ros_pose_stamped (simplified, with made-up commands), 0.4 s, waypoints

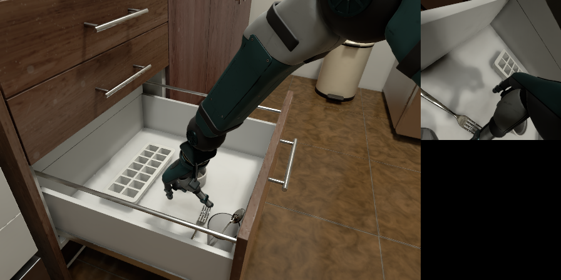R 621 -181 77, -28 -18 -94, 96 5 -29, 72, tips 15 -12 123, 15 105 124, 6 44 74. Camera 337 252 625, 39 -72 -58, -86 -51 6
pose: {position: {x: 0.6214, y: -0.1810, z: 0.0766}, orientation: {x: -0.668, y: -0.725, z: 0.163, w: 0.040}}
gripper: {position: 0.0716}
thumb: {thumb_x: 0.0150, thumb_y: -0.0124, thumb_z: 0.1229}
index: {index_x: 0.0148, index_y: 0.1046, index_z: 0.1240}
middle: {middle_x: 0.0064, middle_y: 0.0437, middle_z: 0.0745}

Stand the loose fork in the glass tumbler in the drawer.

pose: {position: {x: 0.6275, y: -0.1735, z: 0.0283}, orientation: {x: -0.786, y: -0.618, z: 0.028, w: -0.012}}
gripper: {position: 0.0715}
thumb: {thumb_x: 0.0151, thumb_y: -0.0119, thumb_z: 0.1234}
index: {index_x: 0.0149, index_y: 0.1042, index_z: 0.1242}
middle: {middle_x: 0.0064, middle_y: 0.0438, middle_z: 0.0746}
